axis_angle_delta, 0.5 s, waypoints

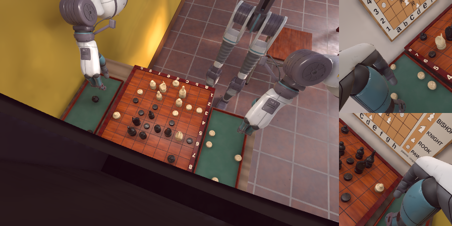R 714 -417 176, 0 0 -100, 88 47 0, 21, tips 22 29 154, 23 87 155, 9 54 93. L 581 160 175, 0 0 -100, -100 5 0, 21, tips 21 -29 154, 22 -87 155, 9 -54 93. Base. Camera 890 30 754, -31 -21 -93, -53 85 -1

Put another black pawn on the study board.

right position: 0.1 -3.0 -0.2; rotation: -0.26 -0.17 -0.95 0.3; gripper: 2.1; thumb: 0.0 0.0 0.0; index: 0.0 0.0 0.0; middle: 0.0 0.0 0.0
left position: 0.0 0.0 0.0; gripper: 2.1; thumb: 0.0 0.0 0.0; index: 0.0 0.0 0.0; middle: 0.0 0.0 0.0
base: 0.0 0.0 0.0
